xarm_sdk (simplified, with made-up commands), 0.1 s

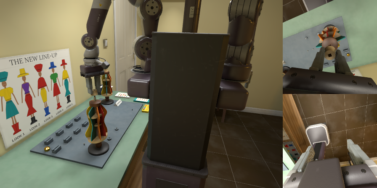R 303 -280 350, 0 0 -100, 0 -100 0, 94. L -37 405 350, 1 0 -100, -87 50 -1, 30. Base. Camera -712 -6 621, 90 24 -35, 26 -96 2
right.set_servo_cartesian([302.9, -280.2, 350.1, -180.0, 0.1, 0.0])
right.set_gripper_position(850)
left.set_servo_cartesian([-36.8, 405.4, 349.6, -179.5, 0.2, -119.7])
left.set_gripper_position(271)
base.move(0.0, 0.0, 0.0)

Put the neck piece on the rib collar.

right.set_servo_cartesian([303.0, -279.9, 350.1, -180.0, 0.1, 0.0])
left.set_servo_cartesian([-37.7, 404.4, 341.1, -179.5, 0.1, -119.6])
left.set_gripper_position(0)
